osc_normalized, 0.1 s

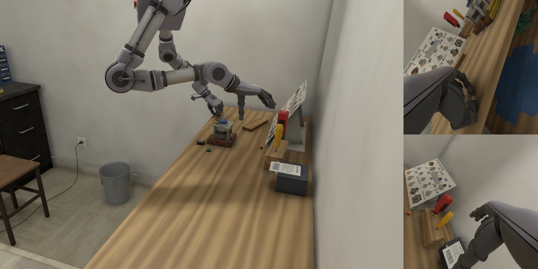R 323 -291 287, 35 -8 -93, 93 13 34, 96, tips 15 -12 123, 26 105 124, 5 106 125, -16 106 122, -40 102 103. L 373 410 1, 34 4 -94, -47 87 -13, 6, tips 16 -31 108, 22 -62 110, 5 -44 74, -11 -40 66, -27 -38 59. Base. Camera -97 -1276 658, 20 89 -41, 98 -20 3

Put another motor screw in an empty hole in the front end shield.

[0.000, 0.000, 0.000, 0.000, 0.000, 0.000, -1.00, 0.000, 0.000, 0.000, 0.000, 0.000, 0.000, 0.000, 0.000, 0.000, 0.000, 0.000, 0.000, 0.000, 0.000, 0.000, 0.000, 0.000, 0.000, 0.000, 0.000, 0.000, 0.90, 0.001, -0.011, 0.005, -0.001, 0.013, 0.000, 0.000, 0.000, 0.000, 0.000, 0.000, 0.000, 0.000, 0.000, 0.000, 0.000, 0.000, 0.000]
